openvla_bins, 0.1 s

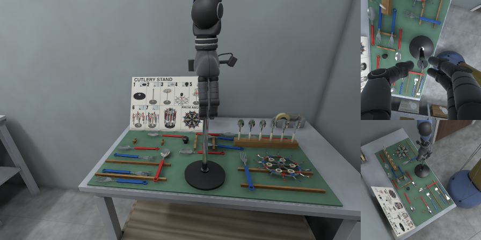R 79 -32 576, 5 89 44, 2 44 -90, 32, tips 0 -28 176, 15 26 178, -15 27 178. Base. Camera 504, -5 -89 -44

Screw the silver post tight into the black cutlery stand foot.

129 130 129 128 128 128 48 128 127 129 128 128 128 128 128 128 128 128 128
